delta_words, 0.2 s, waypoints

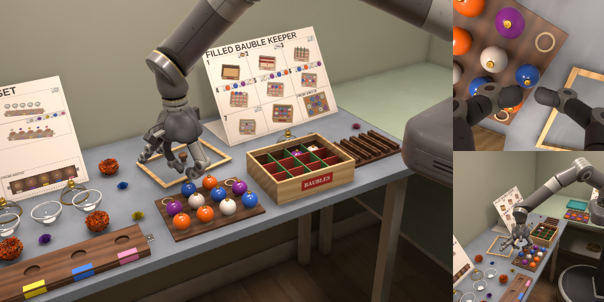R -139 575 920, 1 100 0, -76 0 65, 13, tips 0 -19 158, 30 124 157, 0 17 161, -30 125 157. Base. Camera 1455, -3 49 87, 100 7 0

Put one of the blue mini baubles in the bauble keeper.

R down 4 tipaway 0 open 1t500500500i500500500m500500500r500500500 B500500500
